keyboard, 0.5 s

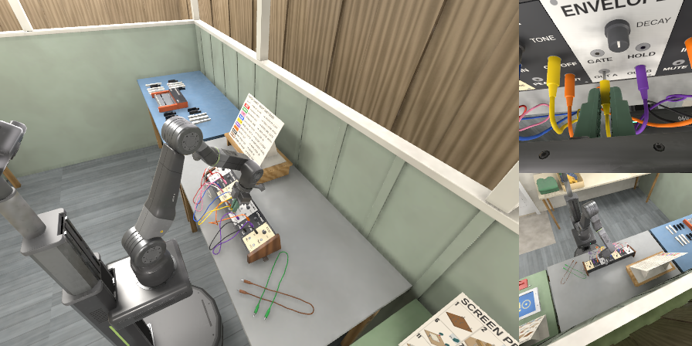R -98 912 806, -39 91 -13, 39 4 -92, 9. Base. Camera 1012, 2 65 76, 100 -2 0

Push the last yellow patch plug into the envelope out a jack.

> d4 f11 w2 x9
